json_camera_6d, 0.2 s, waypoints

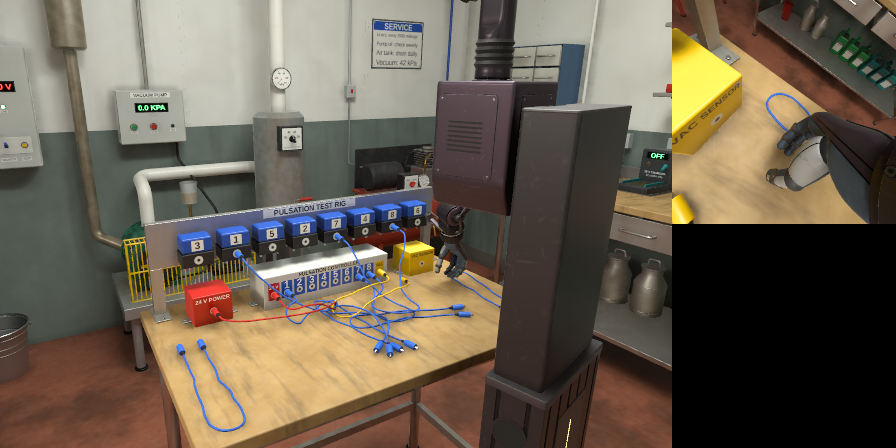R 323 141 1465, -40 89 22, 80 23 55, 28, tips 13 19 105, 18 60 105, 3 59 105, -10 60 102, -23 61 92. Base. Camera 1414, 0 -96 -28
{"arm": {"position": [0.323, 0.141, 1.465], "rotation": [-0.439, -0.400, 0.805, 0.802, 0.229, 0.551], "gripper": 0.028, "thumb": [0.013, 0.019, 0.105], "index": [0.018, 0.060, 0.105], "middle": [0.003, 0.059, 0.105], "ring": [-0.010, 0.060, 0.102], "little": [-0.023, 0.061, 0.092]}, "base": [0.000, 0.000, 0.000]}

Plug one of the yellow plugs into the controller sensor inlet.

{"arm": {"position": [0.325, 0.136, 1.460], "rotation": [-0.439, -0.400, 0.805, 0.803, 0.229, 0.551], "gripper": 0.028, "thumb": [0.013, 0.019, 0.105], "index": [0.018, 0.060, 0.105], "middle": [0.003, 0.059, 0.105], "ring": [-0.010, 0.060, 0.102], "little": [-0.023, 0.062, 0.092]}, "base": [0.000, 0.000, 0.000]}
